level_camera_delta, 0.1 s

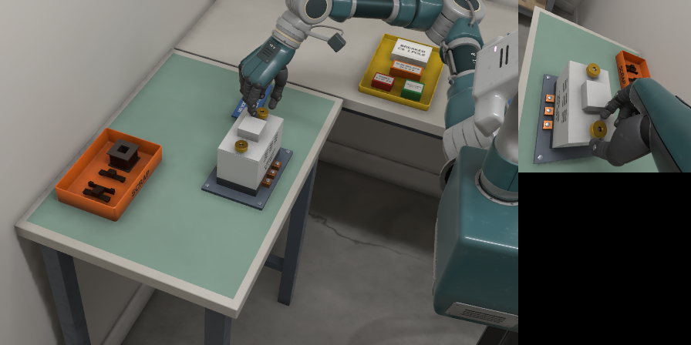R 66 846 1023, 0 100 0, -76 1 -64, 18, tips 15 24 125, 15 70 126, 7 44 74, -10 40 66, -22 40 59. Base. Camera 977, 5 71 70, 100 -7 0

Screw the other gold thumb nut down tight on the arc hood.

R501501500500445500501t501499500i500500500m500500500r500500500l501499501 B500500500
